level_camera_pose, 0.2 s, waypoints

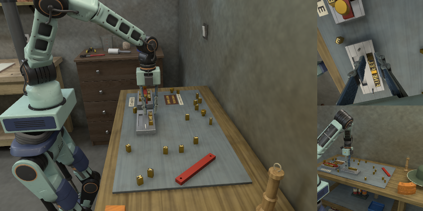R -52 457 904, -1 100 0, 100 0 7, 28. Base. Camera 517, -1 44 90, 100 3 0
R487614476499600500600500507028 B500500500

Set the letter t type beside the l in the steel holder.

R488610476500600500600500508028
